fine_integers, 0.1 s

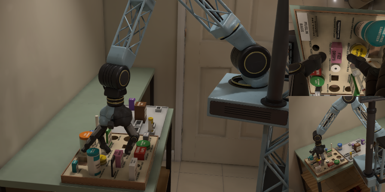R 440 470 94, 0 -1 -100, 97 25 0, 51, tips 0 -39 176, 30 115 165, 0 36 178, -30 116 164. Camera -118 1474 717, 38 -86 -34, -91 -40 -1
43966,47014,9409,19193,24737,-92,5134,0,-3881,17577,3034,11468,16543,0,3583,17803,-3034,11591,16441

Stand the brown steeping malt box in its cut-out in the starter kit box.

44170,46360,14082,19189,24743,-114,5978,0,-4248,17577,3034,12286,15855,0,4031,17794,-3034,12392,15741
